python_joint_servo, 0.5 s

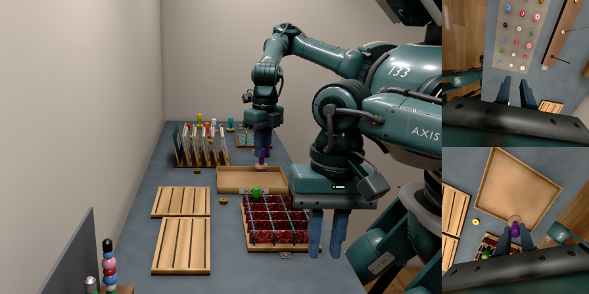R joints 112 46 -113 125 -81 76 -56, 356 -163 115, -1 -1 -100, -75 -66 1, 19. L joints 112 87 -104 126 96 -96 -50, 331 363 152, 1 0 -100, 100 1 1, 20. Torso joints 342. Base. Camera 495 853 466, -2 -95 -32, -100 2 2
right.servo_j([1.950, 0.798, -1.975, 2.188, -1.419, 1.328, -0.971])
right.gripper.move(0.019)
left.servo_j([1.953, 1.514, -1.807, 2.199, 1.670, -1.669, -0.871])
left.gripper.move(0.020)
torso.move(0.342)
base.move(0.000, 0.000, 0.000)

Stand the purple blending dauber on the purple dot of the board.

right.servo_j([1.904, 0.381, -1.873, 2.034, -1.354, 1.285, -0.714])
right.gripper.move(0.013)
left.servo_j([1.953, 1.515, -1.807, 2.199, 1.671, -1.669, -0.872])
